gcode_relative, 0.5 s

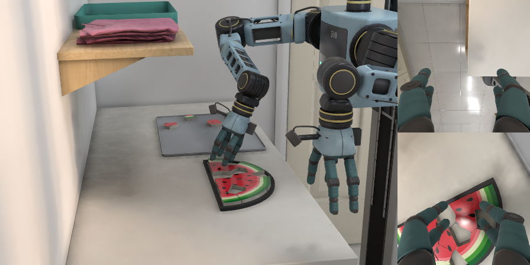R 408 -24 48, 39 4 -92, -41 -89 -21, 54, tips 19 -35 131, 19 35 131, -19 35 131, -19 -35 131. L 282 480 162, 0 0 -100, 0 -100 0, 112, tips 19 66 131, 19 -66 131, -19 -66 131, -19 66 131. Base. Camera 637 1389 602, -11 -94 -32, -99 12 -2

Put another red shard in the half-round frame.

T1 G91 G1 X1.2 Y0.1 Z0.9 A-0.3 B0.1 C0.0 S54.1
